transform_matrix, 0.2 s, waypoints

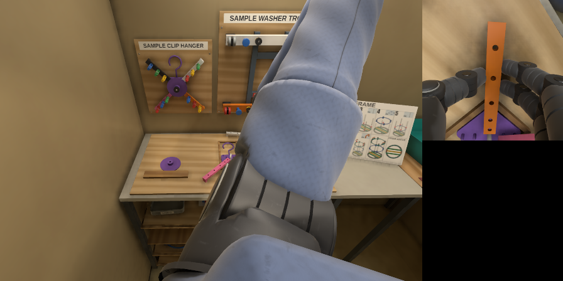R 142 -778 859, 2 5 -100, 42 91 5, 14, tips 0 -18 176, 15 18 177, -15 18 177. Base. Head -70 37. Camera 94 -105 1550, 27 -74 -62, -94 -34 0
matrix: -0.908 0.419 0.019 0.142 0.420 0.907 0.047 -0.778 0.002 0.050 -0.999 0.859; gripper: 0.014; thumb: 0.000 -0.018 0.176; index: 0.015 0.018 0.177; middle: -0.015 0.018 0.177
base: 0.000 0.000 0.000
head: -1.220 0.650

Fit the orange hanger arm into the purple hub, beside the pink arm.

matrix: -0.908 0.419 0.019 0.142 0.419 0.907 0.046 -0.778 0.002 0.050 -0.999 0.857; gripper: 0.022; thumb: 0.000 -0.022 0.176; index: 0.015 0.023 0.178; middle: -0.015 0.022 0.177
head: -1.205 0.652
